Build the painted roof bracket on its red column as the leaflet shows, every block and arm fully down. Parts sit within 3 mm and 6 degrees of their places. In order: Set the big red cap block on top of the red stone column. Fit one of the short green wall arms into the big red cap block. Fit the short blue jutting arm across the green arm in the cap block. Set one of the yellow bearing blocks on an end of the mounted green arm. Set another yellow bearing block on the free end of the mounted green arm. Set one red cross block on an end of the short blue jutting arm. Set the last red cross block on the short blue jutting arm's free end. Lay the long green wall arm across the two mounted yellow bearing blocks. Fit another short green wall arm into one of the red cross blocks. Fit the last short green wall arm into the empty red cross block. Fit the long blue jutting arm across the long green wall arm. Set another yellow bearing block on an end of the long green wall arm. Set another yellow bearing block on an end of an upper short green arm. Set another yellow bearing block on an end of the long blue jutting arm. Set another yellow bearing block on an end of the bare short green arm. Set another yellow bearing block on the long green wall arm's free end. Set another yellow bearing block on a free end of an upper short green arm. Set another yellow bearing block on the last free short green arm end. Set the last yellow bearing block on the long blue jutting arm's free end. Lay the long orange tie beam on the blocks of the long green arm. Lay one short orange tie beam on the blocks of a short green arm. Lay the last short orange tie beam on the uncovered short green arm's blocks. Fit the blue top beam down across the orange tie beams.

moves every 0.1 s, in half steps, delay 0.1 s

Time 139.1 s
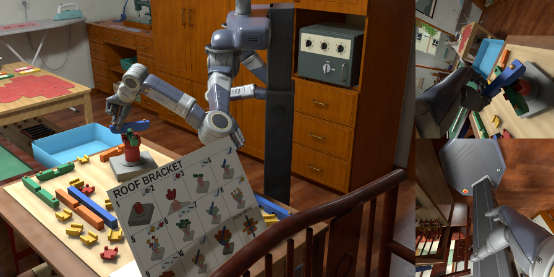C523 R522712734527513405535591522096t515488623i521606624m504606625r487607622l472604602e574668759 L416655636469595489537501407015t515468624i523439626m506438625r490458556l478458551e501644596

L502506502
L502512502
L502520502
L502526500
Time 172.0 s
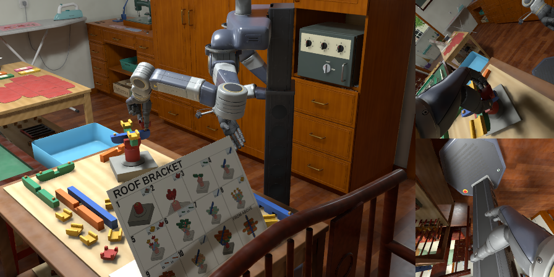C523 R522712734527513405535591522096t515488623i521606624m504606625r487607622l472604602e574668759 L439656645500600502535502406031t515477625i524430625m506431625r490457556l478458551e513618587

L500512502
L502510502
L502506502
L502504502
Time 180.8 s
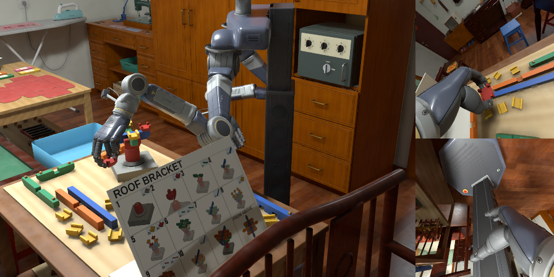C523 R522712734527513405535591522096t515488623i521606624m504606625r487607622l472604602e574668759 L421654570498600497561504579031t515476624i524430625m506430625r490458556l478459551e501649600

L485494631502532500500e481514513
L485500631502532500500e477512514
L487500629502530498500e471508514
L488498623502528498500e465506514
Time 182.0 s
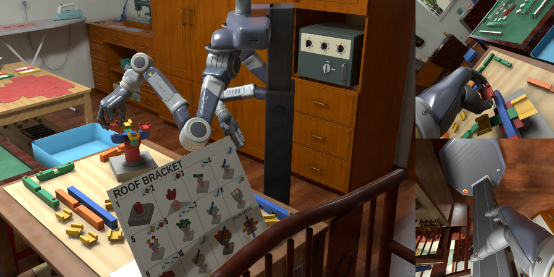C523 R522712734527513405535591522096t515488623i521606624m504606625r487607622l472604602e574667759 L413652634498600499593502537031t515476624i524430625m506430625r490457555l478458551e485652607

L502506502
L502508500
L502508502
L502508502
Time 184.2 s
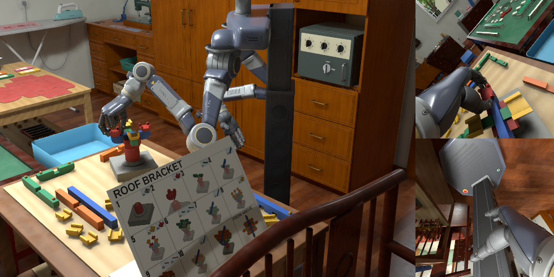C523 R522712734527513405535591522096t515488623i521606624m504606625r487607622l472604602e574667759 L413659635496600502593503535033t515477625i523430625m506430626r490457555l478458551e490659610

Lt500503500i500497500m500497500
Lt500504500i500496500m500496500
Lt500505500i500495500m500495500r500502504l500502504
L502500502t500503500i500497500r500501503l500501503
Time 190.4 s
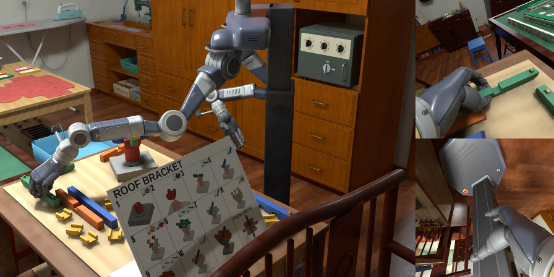C523 R522712734527513405535591522096t515488623i521606624m504606625r487607622l472604602e574668759 L358691591477594525573500568014t515467624i523437625m506438625r490460561l479460556e466648616

L531422518500506500500e524498476
L544410527500508500500r500499497l500499498e532500472
L561404536502510500500
L575404545502512500500
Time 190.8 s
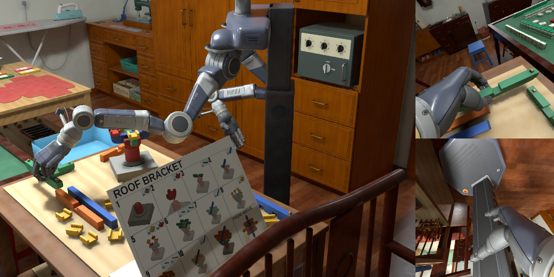C523 R522712734527513405535591522096t515488623i521606624m504606625r487607622l472604602e574667759 L364676594477594525575501566014t515467624i523438625m506438625r490460559l479459554e471648612

L590404554500514500500t501476491r499499498l500499498
L603408563502516498500e543508481
L613418571502518498500e545508483
L619432572502520498500r500498499e545512487
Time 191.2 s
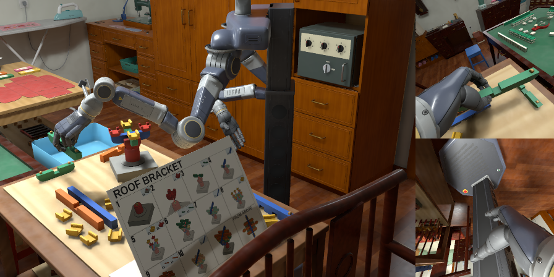C523 R522712734527513405535591522096t515488623i521606624m504606625r487607622l472604602e574667759 L386653607480594528582501557014t515467624i523438625m506438625r490458556l478458551e483652608

L617454572502520498500e544520495
L613472571502520498500e542524503
L603486563502518498500e541526507
L590494554502516498500
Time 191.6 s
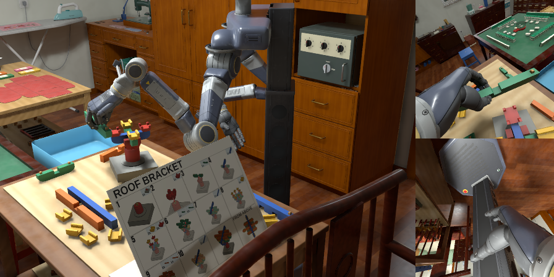C523 R522712734527513405535591522096t515488623i521606624m504606625r487607622l472604602e574667759 L411645622484594530589501545014t515467624i523438625m506438625r490457555l478458551e493657608

L573498545502514498500e532518506
L559500538500510498500e538504493
L544500527500508498500e530500492
L531498518e516502499
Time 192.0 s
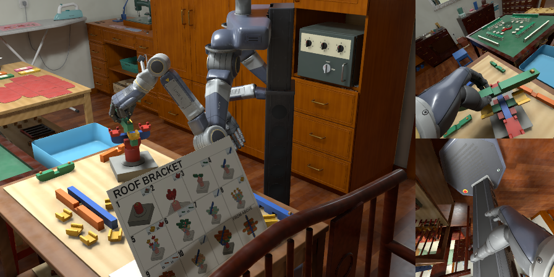C523 R522712734527513405535591522096t515488623i521606624m504606625r487607622l472604602e574668759 L425645631487594531592501538014t515467624i523438625m506438625r490457555l478458551e500660608

L517500511502504500500e508504503
L504504506
L500508502
L502510502
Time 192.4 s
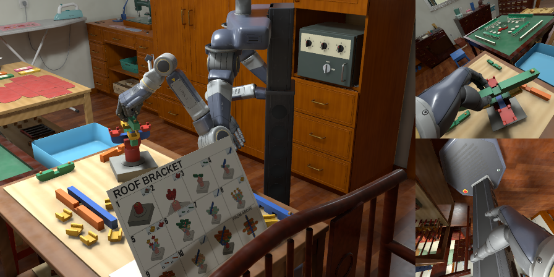C523 R522712734527513405535591522096t515488623i521606624m504606625r487607622l472604602e574667759 L428645633487594532593500536014t515467624i523438625m506438625r490457555l478458551e502661609

L502510502
L502506500
L502502500
hold
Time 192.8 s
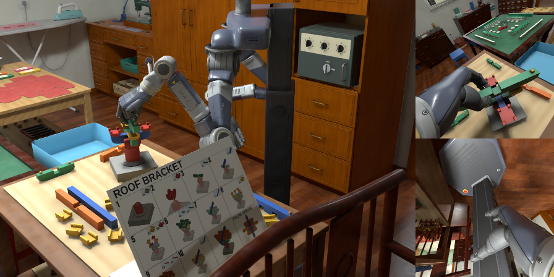C523 R522712734527513405535591522096t515488623i521606624m504606625r487607622l472604602e574667759 L428647633488594532593500536014t515467624i523438625m506438625r490457555l478458551e503662611

hold
L502502502500500502500
L502506502500502506500
L504506502500502506500
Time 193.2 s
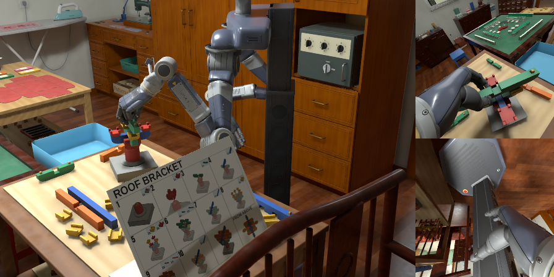C523 R522712734527513405535591522096t515488623i521606624m504606625r487607622l472604602e574667759 L428648633486594532594502535014t515467624i523438625m506438625r490457555l478458551e504664612

L504506500500500504500
L502510500
L502516502
L502514502
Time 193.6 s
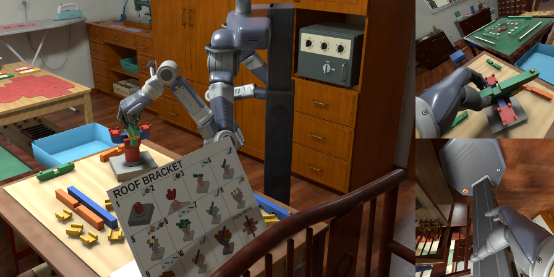C523 R522712734527513405535591522096t515488623i521606624m504606625r487607622l472604602e574667759 L428651633484593532594503535014t515467624i523438625m506438625r490457555l478458551e506667615

L502510502
L502506500
hold
L502500502
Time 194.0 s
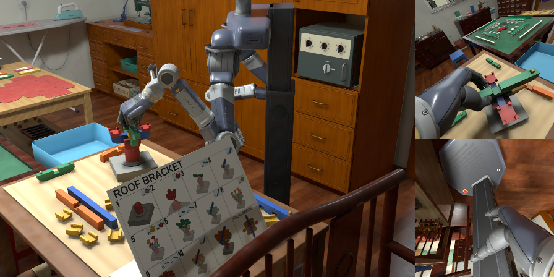C523 R522712734527513405535591522096t515488623i521606624m504606625r487607622l472604602e574667759 L429653633484593532594503535014t515467624i523438625m506438625r490457555l478458551e507668617

hold
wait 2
L500498502500502502500
hold
Lt500477491
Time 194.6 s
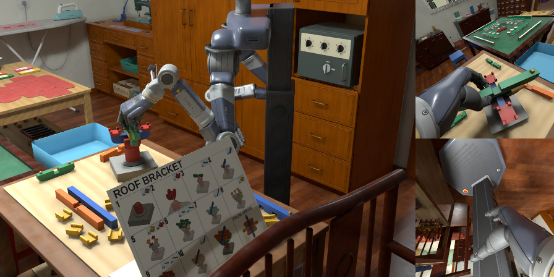C523 R522712734527513405535591522096t515488623i521606624m504606625r487607622l472604602e574667759 L428653633484593533594504534014t515467624i523438625m506438625r490457555l478458551e507669618

hold
hold
hold
L502500502t501482494i499509497m500510496
Lt500494498i500503499m500504498
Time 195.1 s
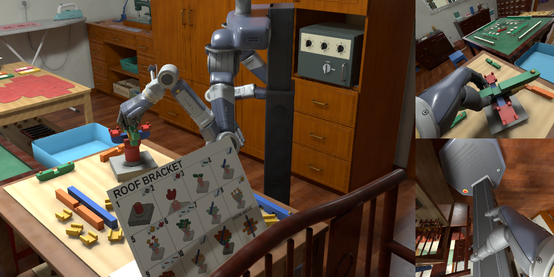C523 R522712734527513405535591522096t515488623i521606624m504606625r487607622l472604602e574667759 L428653633484593533594504535015t514467624i523438625m506438626r490457555l478458551e507669618

Lt500501500i500499500m500499500
Lt500502500i500498500m500498500
L500498502t500503500i500496500m500497500
Lt500504500i500496500m500496500
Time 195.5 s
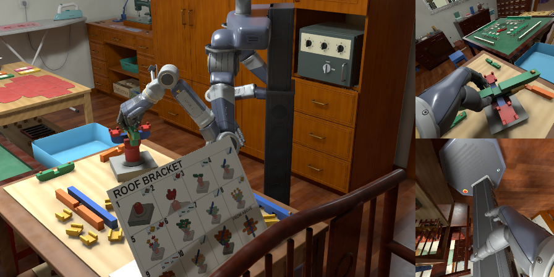C523 R522712734527513405535591522096t515488623i521606624m504606625r487607622l472604602e574667759 L428653633484593533594504534020t514470624i523436625m506436626r490457555l478458551e507669618

Lt500505500i500495500m500495500r500502504l500502504
Li500498500l500501503
Li500499500r500502507l501502506
Lr500500504l500500503
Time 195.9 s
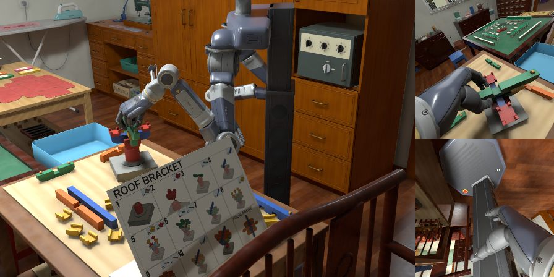C523 R522712734527513405535591522096t515488623i521606624m504606625r487607622l472604602e574667759 L428653633484593533594504534029t514475624i523432625m506431626r490459560l478460554e507669618

Lr500500503l500500503
L502494502r500500502l500500502
L502484502t501500500r500500502
L500470500498496500500r500500502
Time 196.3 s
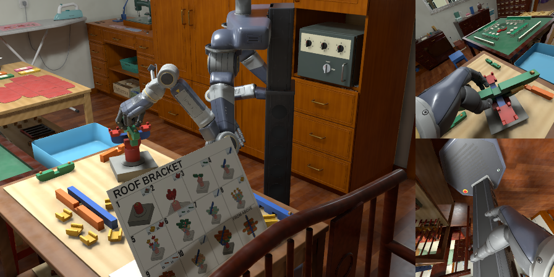C523 R522712734527513405535591522096t515488623i521606624m504606625r487607622l472604602e574667759 L428652633484593533594504534029t514475624i523432625m506431626r490459563l478460558e507669617

L496460496498492500500r500500502l500500501
L491452493498484498500
L487450489496474496500r500501501e460442449
L481458483494464496500l501501501e468430444
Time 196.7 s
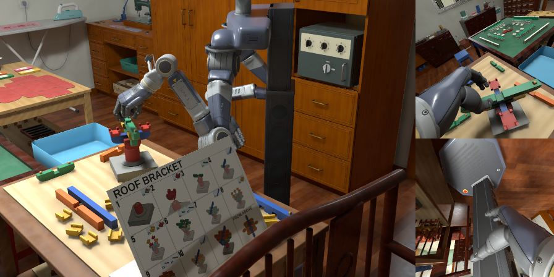C523 R522712734527513405535591522096t515488623i521606624m504606625r487607622l472604602e574667759 L426642631482594528589504546029t515475624i523432625m506431626r490459566l478460559e499658607

L474470478494456496500e474420444
L470484474493448492500e472408446
L464494470493440490500e465394450
L460502467493432490500e453382463
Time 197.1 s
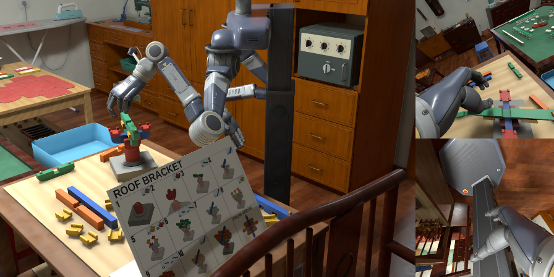C523 R522712734527513405535591522096t515488623i521606624m504606625r487607622l472604602e574668759 L419638625478596515565502576029t515475624i523432625m506431626r490460566l479461560e492638595

L455510463493426488500e442378478
L453524461495424486500e436388496
L453542461497424486500e431406515
L455560461499424488500e434426525
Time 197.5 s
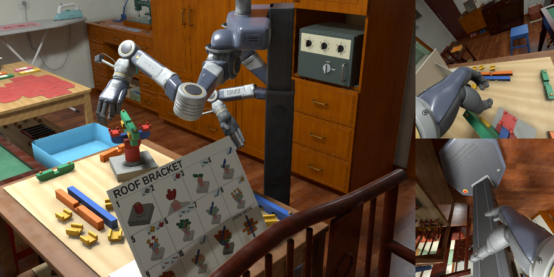C523 R522712734527513405535591522096t515488623i521606624m504606625r487607622l472604602e574668759 L409644615484599501514501599029t515475624i523432625m506431626r490460566l479461560e479614594

L455574461501426488500e428448537
Re500498500 L457582461503430488500e427468547
L459586463503434490500e429486553
L466584466503442492500e436504554
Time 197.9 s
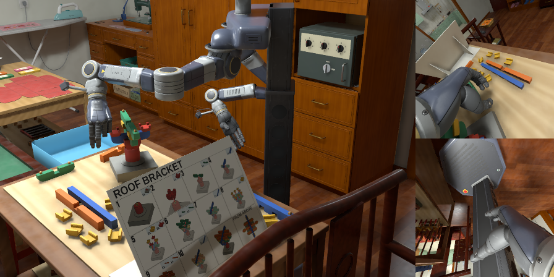C523 R522712734527513405535591522096t515488623i521606624m504606625r487607622l472604602e574668759 L399663607495600497462501592029t515475624i523432625m506431626r490460566l479461560e463607604

R502498500 L472580472504452494500e444522554
L478572477504462498500
L483558483504470498500
L489538489502480498500
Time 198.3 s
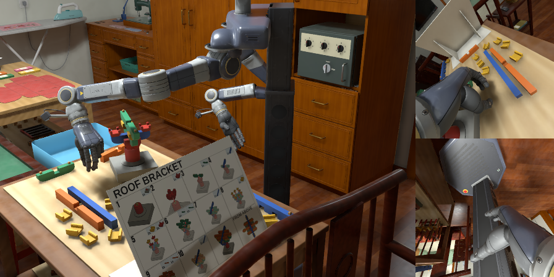C523 R522712734527513405535591522096t515488623i521606624m504606625r487607622l472604602e574667759 L394679601500600499435500576029t515475624i523432625m506431626r490460566l479461560e452613615

L496522494502490500500
L500508498500496502500
L502500500
L502498502500500500500
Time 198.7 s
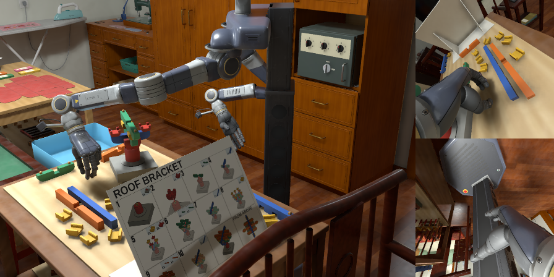C523 R522712734527513405535591522096t515488623i521606624m504606625r487607622l472604602e574667759 L393682600500600500432500573029t515475624i523432625m506431626r490460566l479461560e450616618

hold
L502498502
B501499500
B506495500
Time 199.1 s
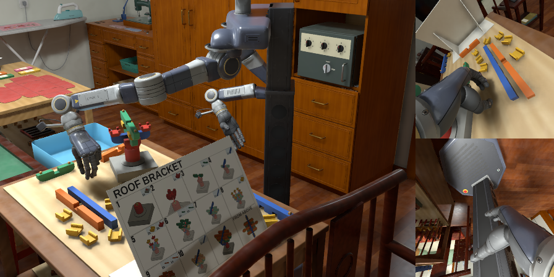C523 R522712734527513405535591522096t515488623i521606624m504606625r487607622l472604602e574667760 L393682600500600500432500573029t515475624i523432625m506431626r490460566l479461560e450616618

B517487499
B528478498
B537471498
B543466497
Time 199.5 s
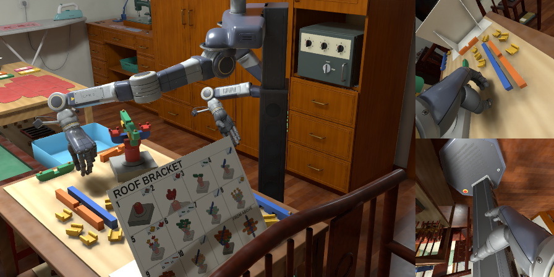C523 R513712744526513404535591522096t515488623i521606624m504606625r487607622l472604602e565667770 L383682611500600500432500573029t515475624i523432625m506431626r490460566l479461560e440616629

B546464497
B545465497
B540469498
B531475498
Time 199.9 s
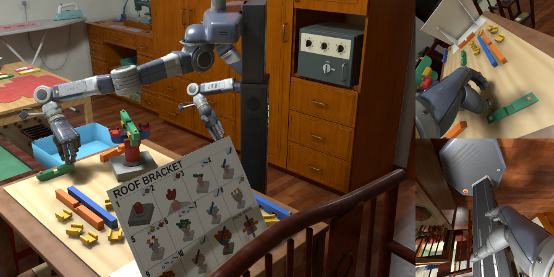C523 R498712761526513404535591522096t515488623i521606624m504606625r487607622l472604602e552667784 L367682629500600500433500574029t515475624i523432625m506431626r490460566l479461560e427616644

B521483499
B510492499
hold
hold
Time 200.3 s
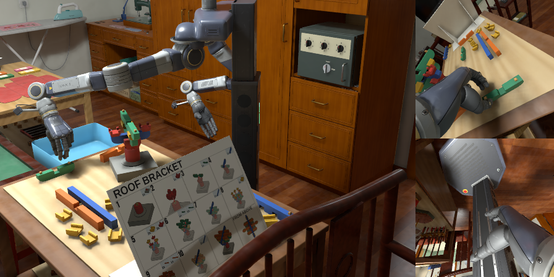C523 R492712769525513404535591521096t515488623i521606624m504606625r487607622l472604602e545667793 L360682637500600500433500574029t515475624i523432625m506431626r490460566l479461560e419616653

hold
hold
hold
hold
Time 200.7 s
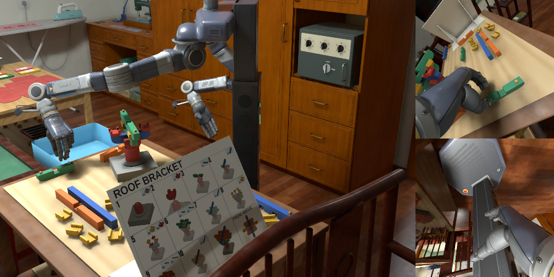C523 R492712768525513404535591522096t515488623i521606624m504606625r487607622l472604602e544667793 L360682637500600500433500574029t515475624i523432625m506431626r490460566l479461560e418616653

hold
hold
L504506502
L504516502
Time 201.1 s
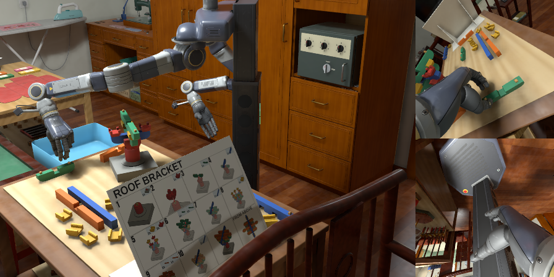C523 R492712768525513404535591522096t515488623i521606624m504606625r487607622l472604602e544667793 L361682637500600500433500574029t515475624i523432625m506431626r490460566l479461560e418616653

L502528502
L502534502
L502532502
L502526500
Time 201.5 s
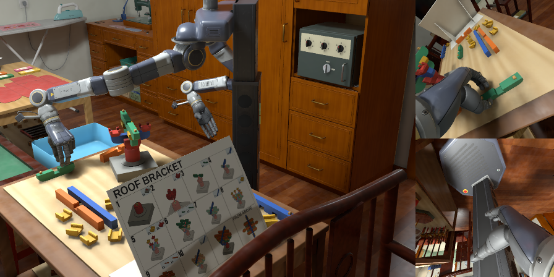C523 R492712768525513404535591522096t515488623i521606624m504606625r487607622l472604602e544667793 L361690637500600500433500574029t515475624i523432625m506431626r490460566l479461560e418620655

L502518500
L502514502
L502508502
L502502502
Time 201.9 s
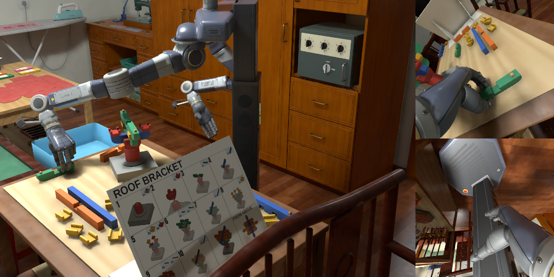C523 R492712768525513404535591522096t515488623i521606624m504606625r487607622l472604602e544667793 L361693637500600500433500574029t515475624i523432625m506431626r490460566l479461560e418622656

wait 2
Lt500495500i500503500m500506499
hold
Li500504500m500506500
Lt500496500i500504500m500505500
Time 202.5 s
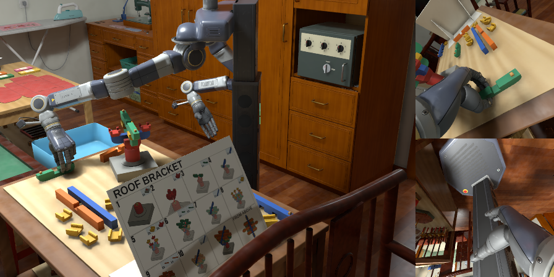C523 R492712768525513404535591522096t515488623i521606624m504606625r487607622l472604602e544667793 L361693637500600500433500574021t515471624i523434625m506436625r490460566l479461560e418622656

Lt500496500m500504500
Lt500499500i500504500m500500499
Lt500501500i500502501m500499500
Lt500490497i500503499m500505498r500500499l500500499
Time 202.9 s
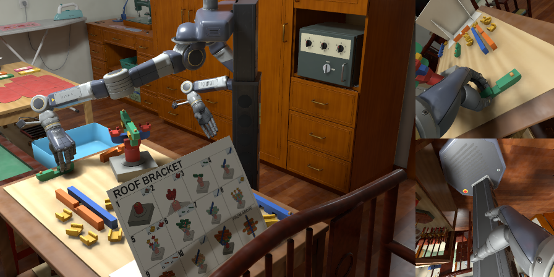C523 R492712768525513404535591522096t515488623i521606624m504606625r487607622l472604602e544667793 L361693637500600500433500574018t515471625i524437626m506437625r490460566l479461560e418622656

Lt502480493i499507497m499510496r500500497l500500497
Lt503473490i498511495m499513494l501500497
L504494504500502500500t502475491r500500497
L507486508500506500500t502477491i498512496m500512495r500500497l501499497
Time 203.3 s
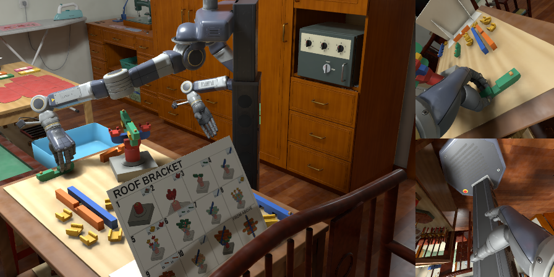C523 R492712768525513404535591522096t515488623i521606624m504606625r487607622l472604602e544667793 L361693637500600500433500575015t516467624i523437625m506439625r490460563l479461557e418622656

L509470515500512500500
L516452527500520500500t502477491r500500497e524468462
L523436539500530500500i499512496r500500497l500500498e531456454
L527422548500538500500e531450456
